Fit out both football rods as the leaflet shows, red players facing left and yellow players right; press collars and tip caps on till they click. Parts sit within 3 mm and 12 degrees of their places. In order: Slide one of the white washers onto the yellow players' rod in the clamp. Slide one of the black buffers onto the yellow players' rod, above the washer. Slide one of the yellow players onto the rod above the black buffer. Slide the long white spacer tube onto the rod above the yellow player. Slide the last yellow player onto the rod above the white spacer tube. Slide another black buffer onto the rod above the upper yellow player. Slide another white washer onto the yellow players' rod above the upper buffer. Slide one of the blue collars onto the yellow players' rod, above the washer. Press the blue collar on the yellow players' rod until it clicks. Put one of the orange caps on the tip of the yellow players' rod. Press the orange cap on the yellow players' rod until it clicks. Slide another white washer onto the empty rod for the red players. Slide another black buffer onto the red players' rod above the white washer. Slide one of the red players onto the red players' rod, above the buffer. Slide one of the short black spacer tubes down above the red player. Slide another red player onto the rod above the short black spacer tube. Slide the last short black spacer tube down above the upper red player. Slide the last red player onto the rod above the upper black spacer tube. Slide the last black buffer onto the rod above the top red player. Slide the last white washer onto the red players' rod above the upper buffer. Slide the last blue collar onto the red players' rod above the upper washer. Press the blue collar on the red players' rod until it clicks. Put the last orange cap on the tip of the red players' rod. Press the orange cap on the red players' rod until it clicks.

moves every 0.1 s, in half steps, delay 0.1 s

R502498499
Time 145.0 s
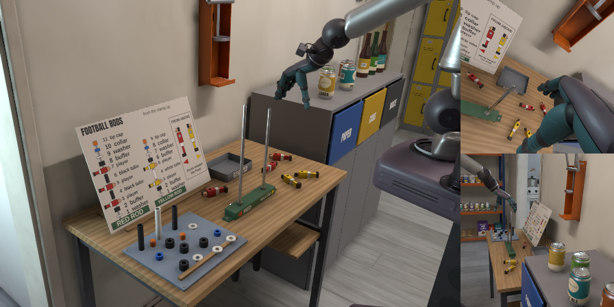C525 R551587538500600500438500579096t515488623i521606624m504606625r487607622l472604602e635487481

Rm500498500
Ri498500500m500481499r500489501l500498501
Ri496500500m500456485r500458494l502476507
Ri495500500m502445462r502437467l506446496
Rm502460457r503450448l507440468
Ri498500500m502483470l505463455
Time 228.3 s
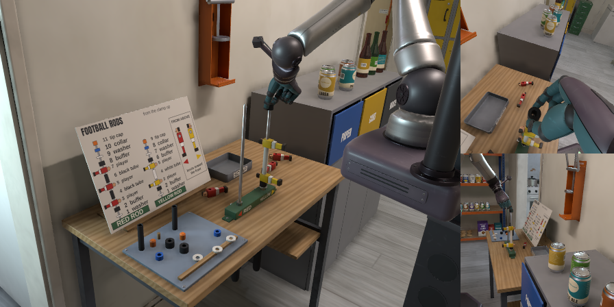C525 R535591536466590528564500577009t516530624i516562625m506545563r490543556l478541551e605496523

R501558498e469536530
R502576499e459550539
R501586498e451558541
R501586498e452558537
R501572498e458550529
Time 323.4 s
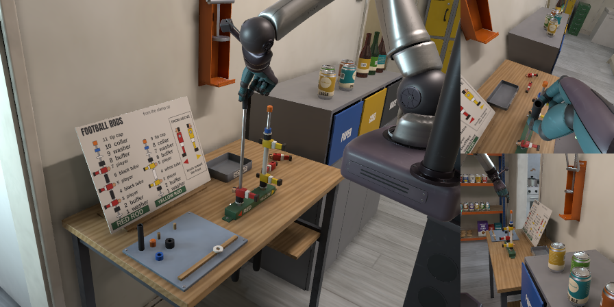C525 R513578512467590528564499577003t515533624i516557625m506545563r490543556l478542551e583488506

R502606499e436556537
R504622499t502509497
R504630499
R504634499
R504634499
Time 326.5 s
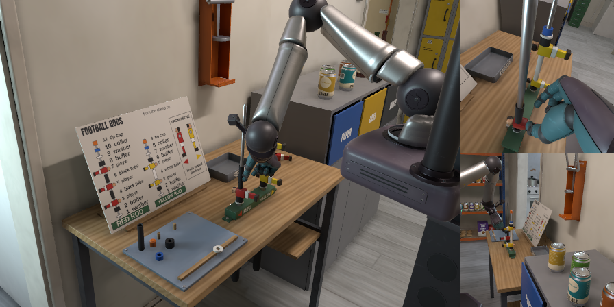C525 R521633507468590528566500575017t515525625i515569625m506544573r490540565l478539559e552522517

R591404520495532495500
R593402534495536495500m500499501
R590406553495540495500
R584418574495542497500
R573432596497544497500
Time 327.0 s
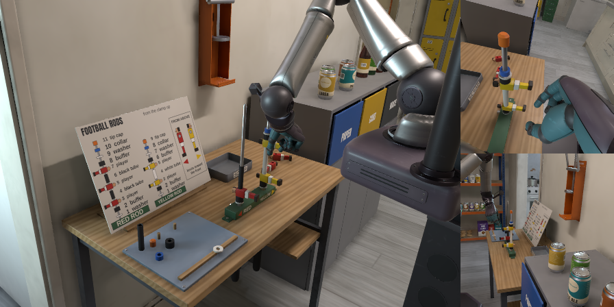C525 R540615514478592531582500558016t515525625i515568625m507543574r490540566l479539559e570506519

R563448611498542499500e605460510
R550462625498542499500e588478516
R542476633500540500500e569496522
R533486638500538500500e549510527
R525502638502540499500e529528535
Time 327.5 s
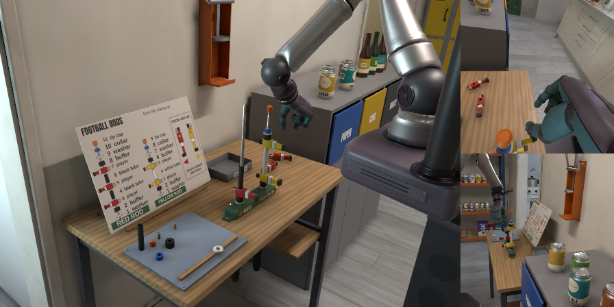C525 R551606538489593535595500531016t515525625i515568625m507543574r490540566l479539559e591497521

R517518639502544499500e509548547
R508540631504550501500
R497562621504556501500
R486586604506558500500
R474604584506560500500
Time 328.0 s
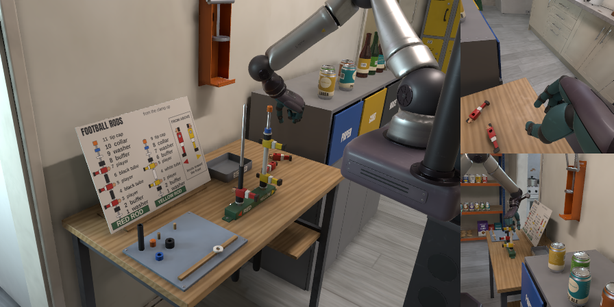C525 R554612565501593537600500496016t515525625i515568625m507543574r490540566l479539559e593507531

R467618566508560498500
R462626550508560498500
R462630542508556498500
R465628539508552498500
R474614534506542498500
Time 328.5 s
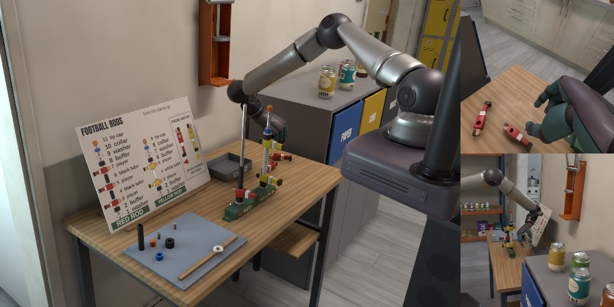C525 R548637579519591537589499455016t515525625i515568625m507543574r490540566l479539559e577536541

R485590527504530499500
R495560518504518501500
R501530510502508501500
R501512504
hold
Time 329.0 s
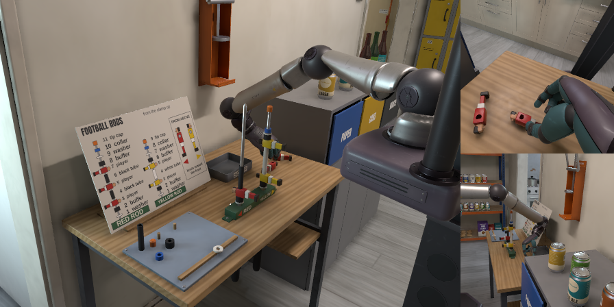C525 R545652583526590535580500440016t515525625i515568625m507543574r490540566l479539559e569558540

hold
hold
R505508503500502500500
R509520508500504500500
R513540515500506500500
R516552520
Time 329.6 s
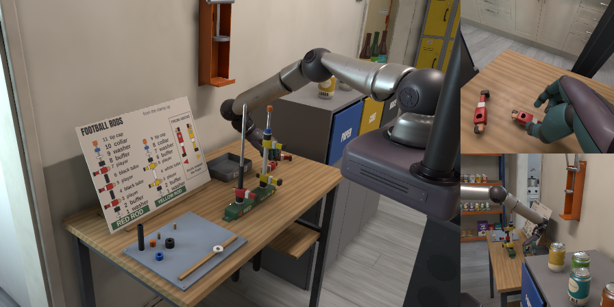C525 R546655584527590535579500439016t515525625i515568625m507543574r490540566l479539559e569560540

R518552520500504500500
R515542515
R511524509
hold
R502502501
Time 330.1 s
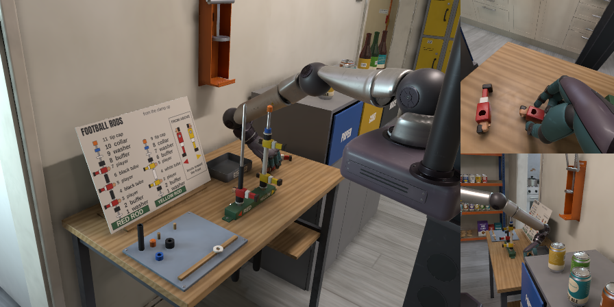C525 R548664587528590534578500437016t515525625i515568625m507543574r490540566l479539559e567571539

hold
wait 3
Rt500506500i500495500
hold
Rt500506500i500495500
Rt500505500i501495500
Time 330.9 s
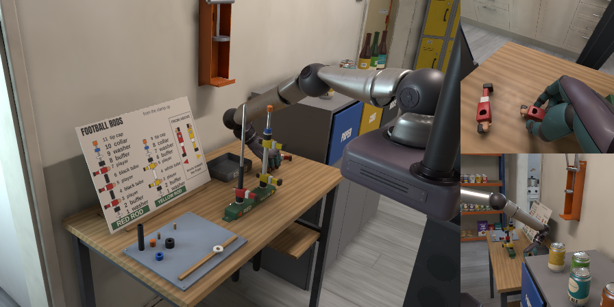C525 R548664588528590534578500437010t515529625i515565625m507543574r490540566l479539559e567571539

Rt500505500i501495500
Rt500503499i500496499
Rt501510497i501491497m500500498r500500499l500500498
Rt501516494i502485494m500500497r500500497
R504496499t502518494i503484494m500500497l501500497
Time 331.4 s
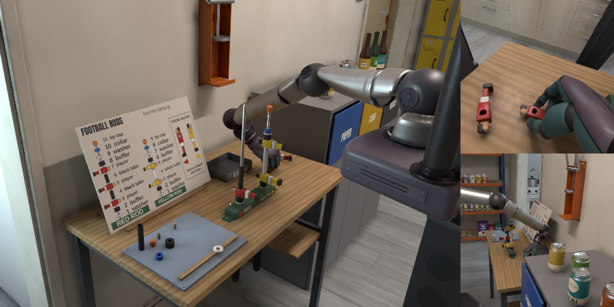C525 R548664588528590534578500437006t515532625i515562626m507543574r490540565l479539559e567571539

R503482497i503483494m500500497r500500497
R503462495500496500500m500500497r500500497l501500498
R504432486501488502500m500500497l500500498
R508406477499480502500m500500497r500500497l500500498
R513386467499470502500
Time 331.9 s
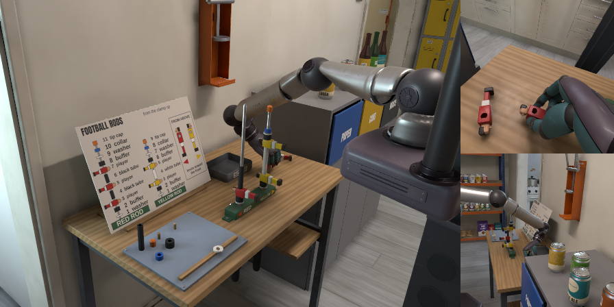C525 R548659587527590535579500439004t515533624i516561625m507543569r490540561l479539555e569565540

R515376458498464501500t502518494m500500497r500501497l500501498
R513372451498458501500
R511372445498456499500m500500497l500501498
R506376440498456499500m500501498r499501499
R503378439498456499500
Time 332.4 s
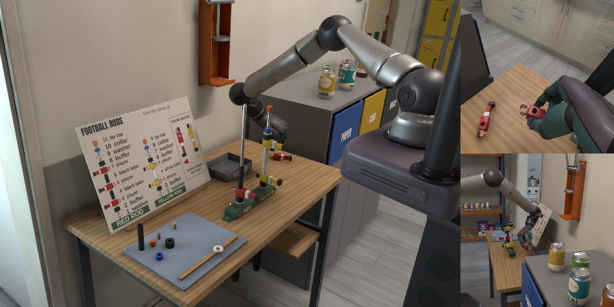C525 R550634579516590540592501462004t515533624i516561625m507543565r491541557l479540552e579535541

R498378436498458501500
R494380435498458501500m500501499r500501499l500501499
R489382432500458500500
R486384431499458498500
R483386428499458498500
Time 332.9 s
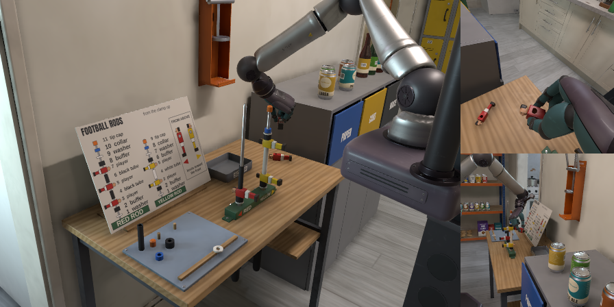C525 R548609566503591542600501492005t515533624i516561625m507545563r490542556l478541551e587510531

R480390424499458498500
R476396417500456500500e534424430
R472404410500454500500e532432430
R466414404502454499500
R461426399502454499500
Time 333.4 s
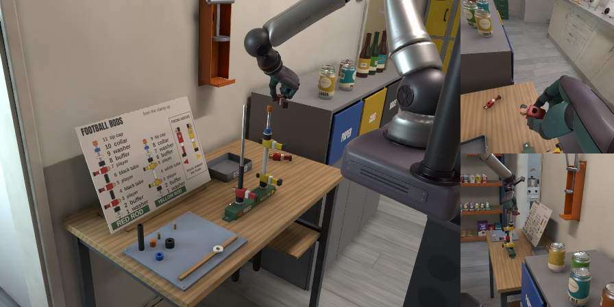C525 R543587550490591541597501523005t515533624i516561625m507545562r490542556l478542551e594492517

R455438394502454499500
R452450389500454500500
R449460386501454502500
R445468387501454502500
R444476393501456502500
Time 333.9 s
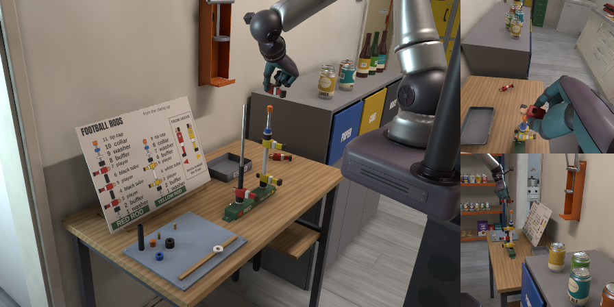C525 R532574528477590536584500554005t515533624i516561625m507545562r490542556l478542551e596483504

R446482405501460502500e475500486
R455492430501470502500e475506499
R465498456500480500500
R477502479500488500500
hold
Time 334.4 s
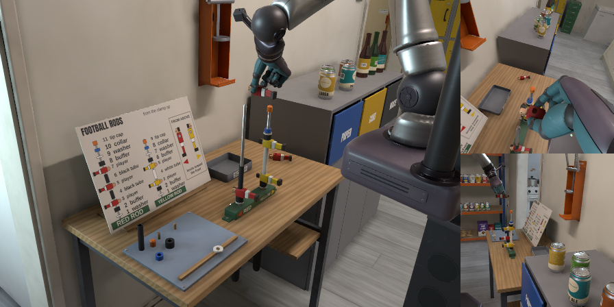C525 R521571510468590530568500573005t515533624i516561625m507545562r490542556l478542551e591483500

hold
hold
hold
R497502503
R487508504499498498500
R479512506
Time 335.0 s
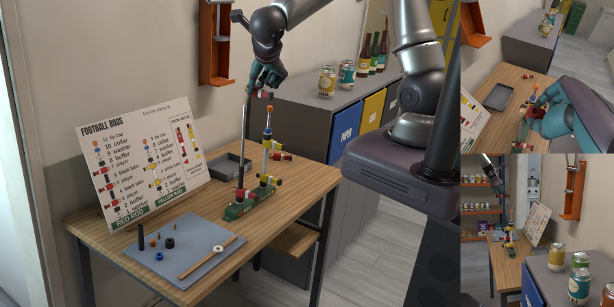C525 R519572510467590529566500575005t515533624i516561625m507545562r490542556l478542551e590483501

R475516507497498497500
R483518505498498499500
R490520503
R498522501
R502526499
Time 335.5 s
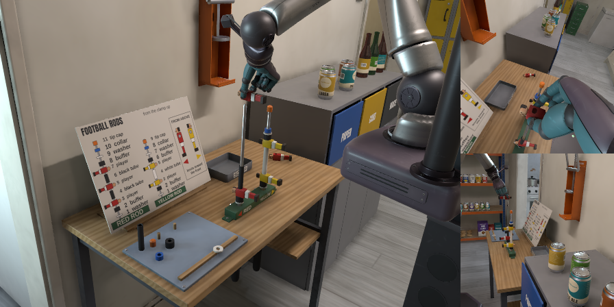C525 R514575511468591527565500576005t515533624i516561625m507545562r490542556l478542551e585487504

R502528499
R502532501
R504540501
R504552499
R504574499
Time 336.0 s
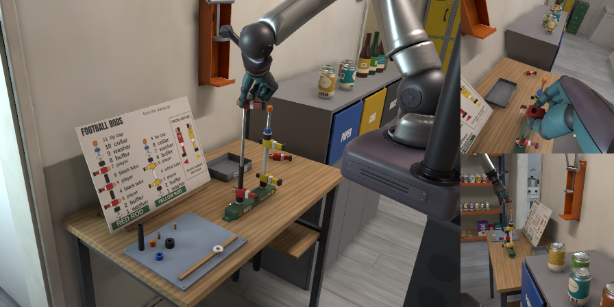C525 R514582511468591527565500576005t515533624i516561625m507545562r490542556l478542551e581489507

R502592499
R502606501
R502612501e432568532
R504616501e432574530
R504614499t504518494r500501500e432578526
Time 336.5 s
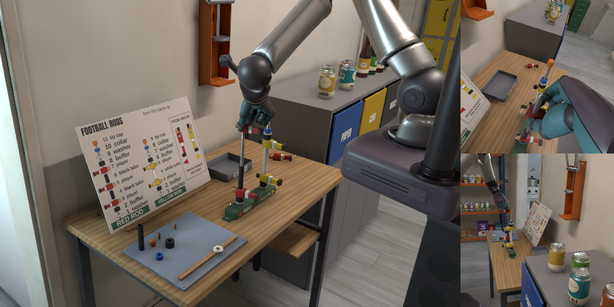C525 R514600511468591527565500576005t515533624i516561625m507545562r490542556l478542551e570499512

R504604499
R502590499
R502566501
R502546501
R502524501
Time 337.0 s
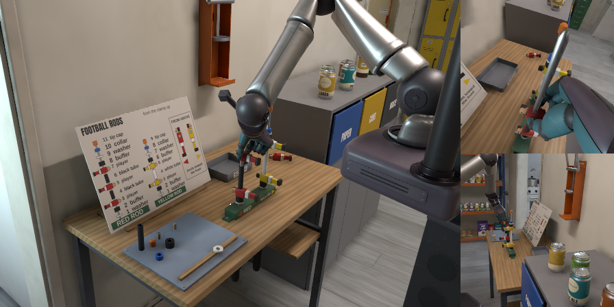C525 R514621511468591527565500576005t516533624i516561625m507545562r490543556l478542551e558513516

hold
hold
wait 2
Rt501509498i501492498
Rt500501500i500499500
Rt500498500i500502500
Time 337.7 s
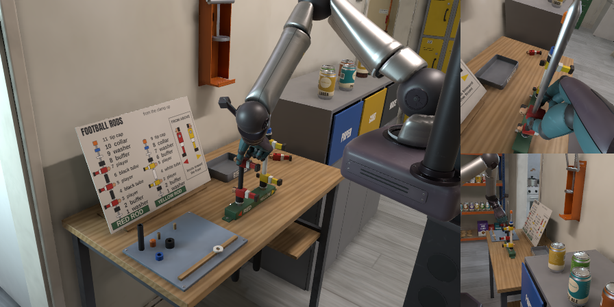C525 R514624511468591527565500576006t516533625i515562625m507545562r490543556l478542551e556515516

R502498499t500496500i500504500
Rt500492500i500508500m500500502r500499502l500499501
Rm500497504r500500504l501497503
Ri500503500m500498507r500499504l500498505
Rm499499507
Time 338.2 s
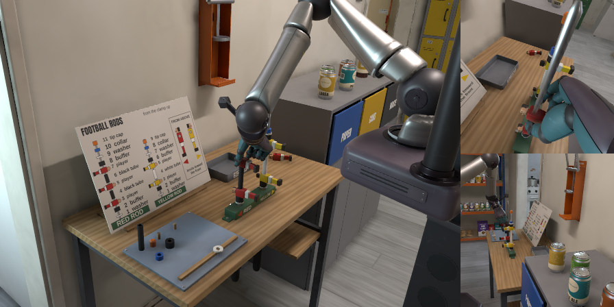C525 R514624511468591527565500576017t515524625i515570626m507543565r490543559l479539553e556515516

Rm499500506r500497504l500500502
Rm500501505r500498504l501500502
R504490499m500500502r500499505
R506472498m500501502r500500502l500500502
R510454493r500500502l500500502
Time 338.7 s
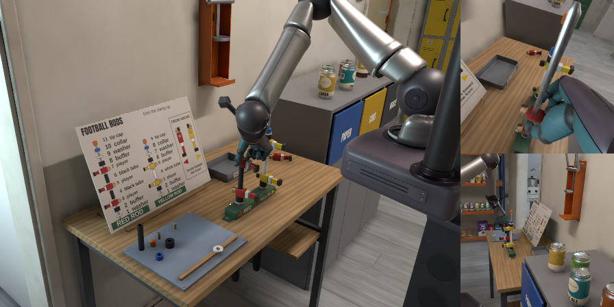C525 R514624511468591527565500576018t515523625i515570626m506543573r490540565l479539557e557515516

R519442486
R520446476500496500500
R516462460499492498500l500500501
R505488438496484495500
R492514413496476493500
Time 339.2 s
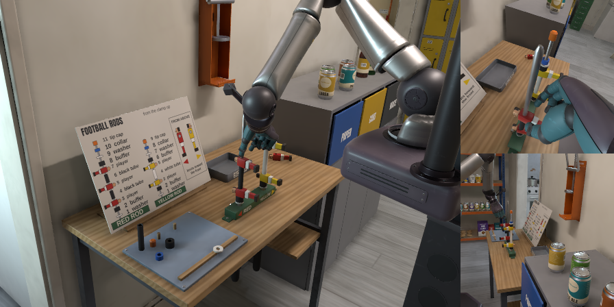C525 R517614506468591526563500578019t515523625i515570626m506544574r490540566l478539559e561507514

R475534397495466491500e437540470
R456548392495460491500
R436554400496456493500
R416558416496454495500
R400558433498454499500
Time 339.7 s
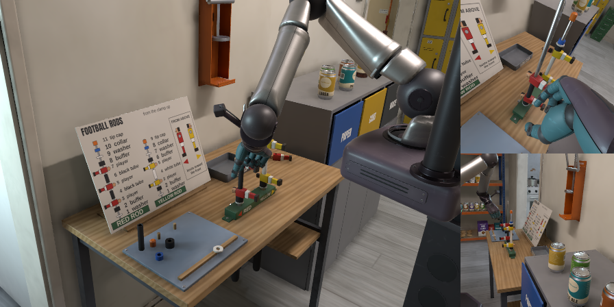C525 R508622486468594515541499591019t515523625i515570626m506544574r490540566l478539560e549514507

R388556449498454501500
R382556457501456502500
R381556461501456504500
R382558459500456508500
R385562456499458511500e460568470
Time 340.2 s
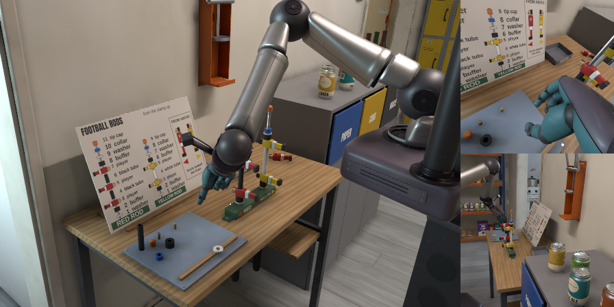C525 R484635475466594504511500599019t515523625i515570626m506544574r490540566l478539560e537526499

R391564452499462513500e462572467
R399568452498466515500
R415564456498472513500
R437556468499480511500
R462540482500488506500
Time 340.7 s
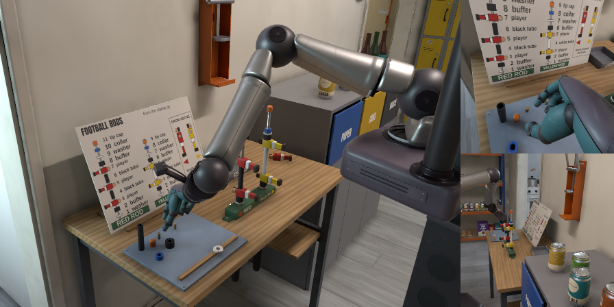C525 R462648465459591494486500599019t515523625i515570626m506544574r490540566l478539560e530540492

R481522493
hold
hold
hold
R491504498
R480510497
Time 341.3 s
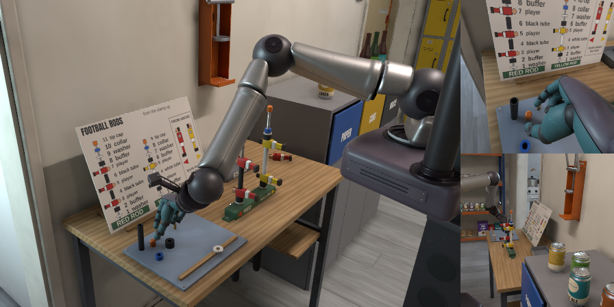C525 R458652464457590492482500598019t515523625i515570626m506544574r490540566l478539560e528546489

R467518493
R458524491
R458524491
R464520492
R478510496
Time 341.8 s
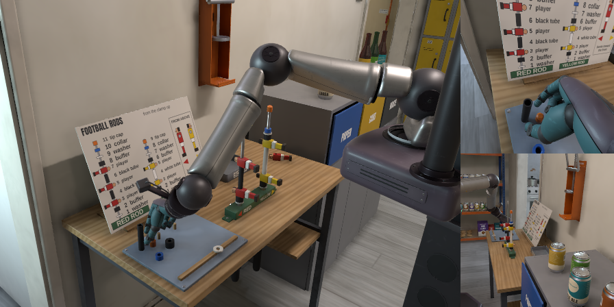C525 R452656462457590492482500598019t515523625i515570626m506544574r490540566l478539560e526551486

hold
hold
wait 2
Rt500507500i500495500
R502498499
Rt500507500i500495500
